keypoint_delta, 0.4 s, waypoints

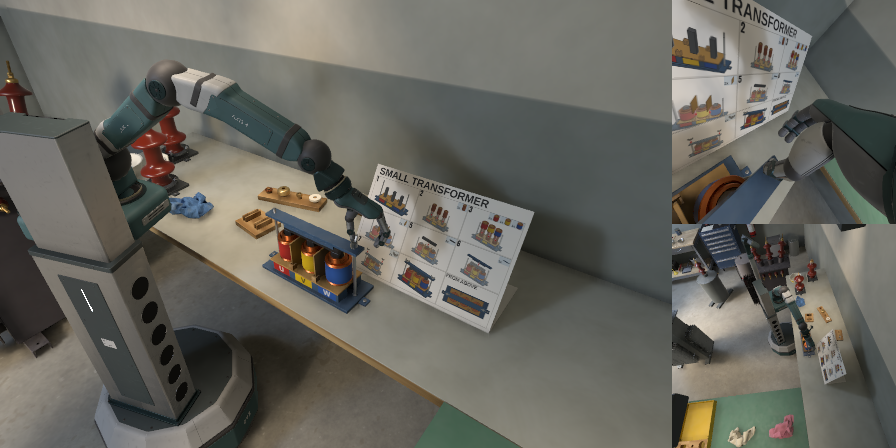R 47 624 839, -1 100 0, 95 1 -31, 45, tips 15 16 125, 21 76 125, 5 76 125. Base. Camera 814, -2 57 82, 100 4 0

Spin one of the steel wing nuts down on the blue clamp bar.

R510501474506500501496499500t500504499i500500500m500500500 B500500500
